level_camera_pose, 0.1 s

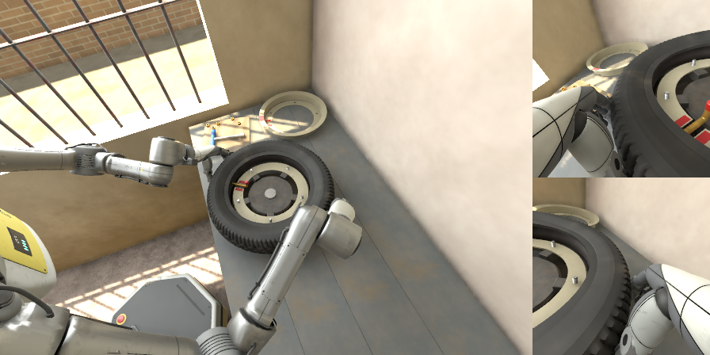R 86 714 355, -28 94 19, 62 3 78, 99, tips 9 -6 133, 18 116 133, 6 103 135, -11 104 131. L -241 718 565, 28 94 -17, -46 -2 -89, 97, tips 9 8 133, 21 -110 134, 6 -100 135, -11 -103 131. Base. Camera 768, -10 80 59, 99 12 0
R521678339472594519562503578099t500500500i500500500m500500500r500500500 L440679391528594483454498411097t500500500i500500500m500500500r500500500 B500500500

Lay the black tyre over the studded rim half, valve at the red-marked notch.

R519681340472594520562502579084t501515502i507490504m501499501 L442681389530594483456498410082t501482502i504512502
